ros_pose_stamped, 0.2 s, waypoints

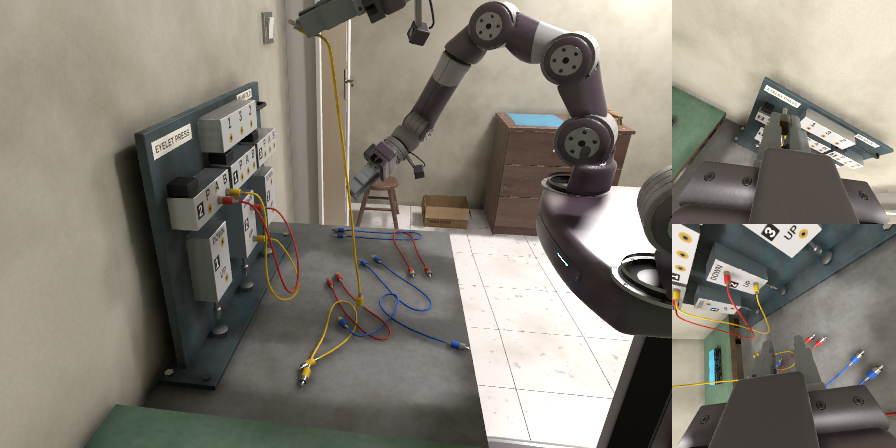R 532 -233 211, 64 50 -59, -1 -76 -65, 26. L 560 114 582, 91 9 -41, 21 -95 25, 12. Base. Camera 430 777 592, 13 -90 -42, -99 -14 0
right_pose: {position: {x: 0.5324, y: -0.2334, z: 0.2107}, orientation: {x: -0.883, y: 0.121, z: -0.317, w: 0.325}}
right_gripper: {position: 0.0260}
left_pose: {position: {x: 0.5600, y: 0.1137, z: 0.5817}, orientation: {x: 0.826, y: 0.156, z: 0.539, w: 0.047}}
left_gripper: {position: 0.0122}
base: {forward: 0.0000, left: 0.0000, turn_left: 0.000}

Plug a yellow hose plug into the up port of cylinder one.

left_pose: {position: {x: 0.5601, y: 0.1137, z: 0.5818}, orientation: {x: 0.826, y: 0.156, z: 0.539, w: 0.047}}
left_gripper: {position: 0.0004}
base: {forward: 0.0001, left: 0.0000, turn_left: 0.000}
